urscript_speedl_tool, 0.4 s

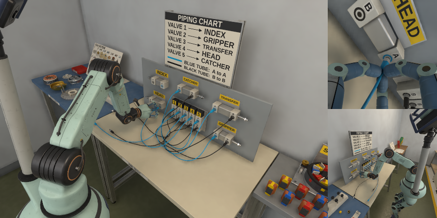R -47 721 1098, 66 28 69, 72 -48 -50, 6, tips 0 -10 133, 10 5 133, -10 5 133. Base. Camera 799, 0 55 84, 100 0 0

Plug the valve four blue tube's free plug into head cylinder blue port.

speedl(in_tool([0.010, 0.004, 0.035, 0.00, 0.00, 0.00]), a=5)
rq_move(255)
set_thumb([0.000, 0.026, -0.019])
set_index([-0.035, -0.021, -0.031])
set_middle([0.034, -0.020, -0.031])
set_base([0.000, 0.000, 0.000])
